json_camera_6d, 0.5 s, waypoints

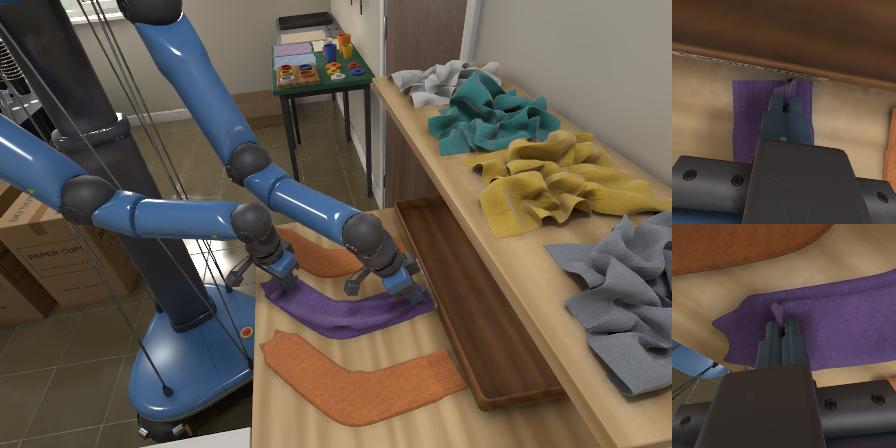R -112 137 845, 20 63 75, 79 35 -51, 5. L 169 152 788, 54 60 59, 14 63 -76, 5. Base. Camera 668, -8 -76 -65
{"right": {"position": [-0.112, 0.137, 0.845], "rotation": [0.583, -0.693, 0.424, 0.787, 0.351, -0.507], "gripper": 0.005}, "left": {"position": [0.169, 0.152, 0.788], "rotation": [0.832, -0.493, -0.256, 0.139, 0.631, -0.763], "gripper": 0.005}, "base": [0.000, 0.000, 0.000]}

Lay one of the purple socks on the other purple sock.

{"right": {"position": [-0.111, 0.139, 0.850], "rotation": [0.582, -0.694, 0.423, 0.787, 0.351, -0.507], "gripper": 0.007}, "left": {"position": [0.170, 0.153, 0.794], "rotation": [0.831, -0.493, -0.257, 0.139, 0.632, -0.763], "gripper": 0.006}, "base": [0.000, 0.000, 0.000]}
